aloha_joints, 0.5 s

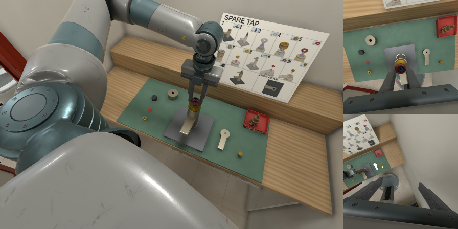R joints 164 18 -129 76 -32 109 -128, 463 -182 776, 4 -13 -99, -22 -97 12, 128. L joints 94 56 -102 128 -94 82 -87, 471 270 216, 0 0 -100, 34 -94 0, 34. Torso joints 854. Base. Head 44 56. Camera 106 51 717, 40 39 -83, 70 -72 0
[1.632, 0.973, -1.784, 2.240, -1.646, 1.426, -1.526, 0.26, 2.865, 0.318, -2.254, 1.331, -0.566, 1.906, -2.228, 1.00, 0.854, 0.000, 0.000, 0.000, 0.771, 0.972]

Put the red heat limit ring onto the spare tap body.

[1.598, 0.971, -1.795, 2.237, -1.688, 1.405, -1.522, 0.19, 2.865, 0.318, -2.254, 1.332, -0.566, 1.906, -2.228, 1.00, 0.854, 0.000, 0.000, 0.000, 0.769, 0.971]
